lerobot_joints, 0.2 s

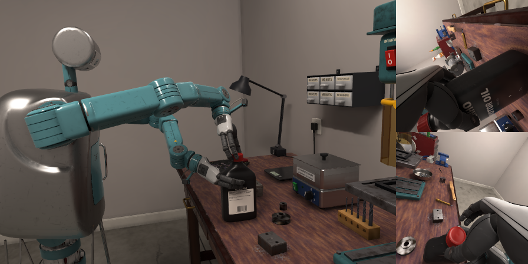R joints 113 -10 -115 40 -89 115 -12, 604 -110 230, 30 -17 -94, -50 -87 0, 62, tips 15 9 124, 21 86 125, 4 86 125. L joints 96 6 -117 91 -10 -45 35, 602 -109 132, 94 -3 -34, 3 100 0, 56, tips 15 -9 124, 21 -79 126, 4 -79 125. Torso joints 241. Camera 296 -1017 462, 19 97 -16, 98 -21 -6
{"right_j1.pos": 112.8, "right_j2.pos": -10.5, "right_j3.pos": -114.7, "right_j4.pos": 39.6, "right_j5.pos": -88.6, "right_j6.pos": 114.8, "right_j7.pos": -12.2, "right_grip.pos": 64, "right_thumb_x.pos": 15.0, "right_thumb_y.pos": 8.6, "right_thumb_z.pos": 124.4, "right_index_x.pos": 21.1, "right_index_y.pos": 85.5, "right_index_z.pos": 125.0, "right_middle_x.pos": 4.2, "right_middle_y.pos": 85.6, "right_middle_z.pos": 125.3, "left_j1.pos": 96.0, "left_j2.pos": 5.8, "left_j3.pos": -116.8, "left_j4.pos": 90.7, "left_j5.pos": -10.4, "left_j6.pos": -45.0, "left_j7.pos": 35.4, "left_grip.pos": 58, "left_thumb_x.pos": 15.4, "left_thumb_y.pos": -8.5, "left_thumb_z.pos": 124.3, "left_index_x.pos": 20.9, "left_index_y.pos": -79.4, "left_index_z.pos": 125.5, "left_middle_x.pos": 4.3, "left_middle_y.pos": -79.3, "left_middle_z.pos": 125.4, "t1.pos": 241.0}

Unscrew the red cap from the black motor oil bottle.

{"right_j1.pos": 112.2, "right_j2.pos": -10.7, "right_j3.pos": -114.9, "right_j4.pos": 39.1, "right_j5.pos": -88.8, "right_j6.pos": 114.3, "right_j7.pos": -12.2, "right_grip.pos": 65, "right_thumb_x.pos": 15.3, "right_thumb_y.pos": 8.4, "right_thumb_z.pos": 124.4, "right_index_x.pos": 21.1, "right_index_y.pos": 85.7, "right_index_z.pos": 125.0, "right_middle_x.pos": 4.1, "right_middle_y.pos": 85.6, "right_middle_z.pos": 125.2, "left_j1.pos": 96.0, "left_j2.pos": 5.8, "left_j3.pos": -116.8, "left_j4.pos": 90.8, "left_j5.pos": -10.3, "left_j6.pos": -45.1, "left_j7.pos": 35.4, "left_grip.pos": 50, "left_thumb_x.pos": 15.9, "left_thumb_y.pos": -18.5, "left_thumb_z.pos": 123.8, "left_index_x.pos": 20.9, "left_index_y.pos": -74.4, "left_index_z.pos": 125.0, "left_middle_x.pos": 3.9, "left_middle_y.pos": -77.8, "left_middle_z.pos": 125.3, "t1.pos": 241.0}
